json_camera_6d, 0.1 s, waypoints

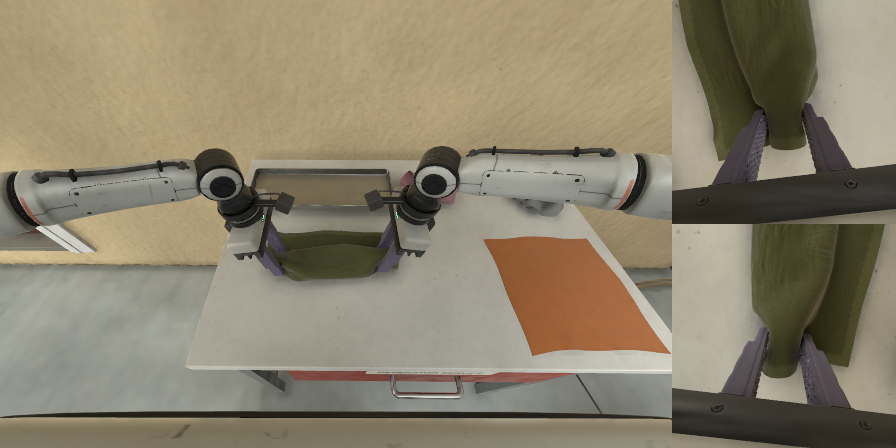R 108 78 589, -18 60 78, 0 -79 61, 37. L -128 83 584, 18 60 78, 0 79 -61, 42. Base. Head 0 52. Camera 1331, 0 -62 -79
{"right": {"position": [0.108, 0.078, 0.589], "rotation": [-0.984, -0.112, -0.139, 0.003, -0.789, 0.614], "gripper": 0.037}, "left": {"position": [-0.128, 0.083, 0.584], "rotation": [0.984, -0.107, -0.143, -0.003, 0.790, -0.613], "gripper": 0.042}, "base": [0.000, 0.000, 0.000], "head": [0.002, 0.907]}

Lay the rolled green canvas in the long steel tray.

{"right": {"position": [0.108, 0.078, 0.589], "rotation": [-0.986, -0.108, -0.129, 0.004, -0.780, 0.626], "gripper": 0.037}, "left": {"position": [-0.128, 0.083, 0.585], "rotation": [0.984, -0.107, -0.143, -0.004, 0.788, -0.615], "gripper": 0.038}, "base": [0.001, 0.000, 0.000], "head": [0.002, 0.908]}
